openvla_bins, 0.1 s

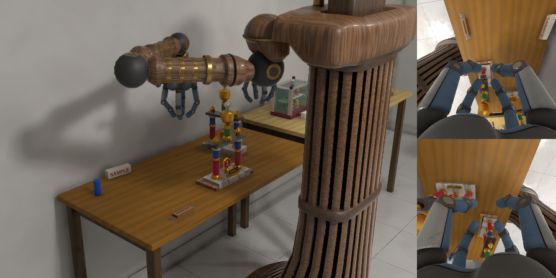R 246 -198 2456, 0 93 36, 23 35 -91, 64, tips 0 -42 179, 43 0 179, 0 42 179, -43 0 179. L -111 -103 2033, 1 93 36, -100 -1 7, 37, tips 0 28 179, 29 0 179, 0 -28 179, -28 0 178. Base. Camera 1713, -1 -93 -36

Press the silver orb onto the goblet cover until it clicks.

128 128 128 128 128 128 84 128 128 128 128 128 128 128 128 128 128 128 128 116 139 122 128 130 129 49 128 128 128 128 128 128 128 128 128 128 128 128 128 128 128
